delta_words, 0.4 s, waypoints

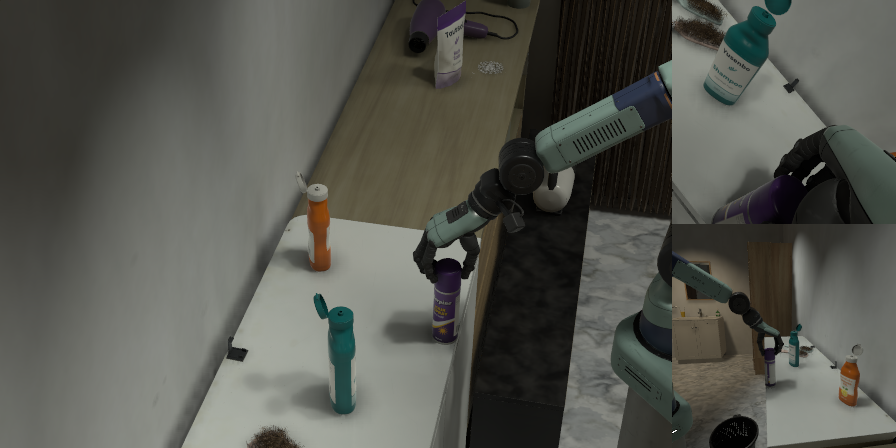R 166 1237 1493, -1 100 0, -100 -1 -7, 39, tips 16 18 124, 21 70 125, 3 72 124, -13 63 121, -28 68 109. Camera 1389, -1 60 80, 100 2 0

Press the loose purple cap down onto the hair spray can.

R right 2 down 6 away 1 tipright 1t500498500i500502500m500502500r500502500l500502500
